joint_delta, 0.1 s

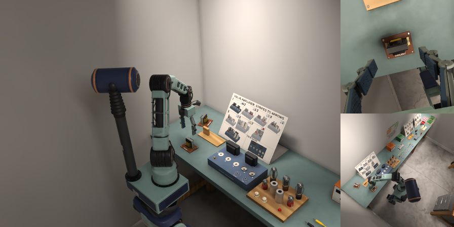R joints -41 22 -14 110 7 48 28, 421 226 148, 1 1 -100, -7 -100 -1, 90. Torso joints 385. Base. Camera -714 -1066 1420, 51 66 -55, 74 -66 -10

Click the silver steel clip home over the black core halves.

R497488499489495525506500 B500500500
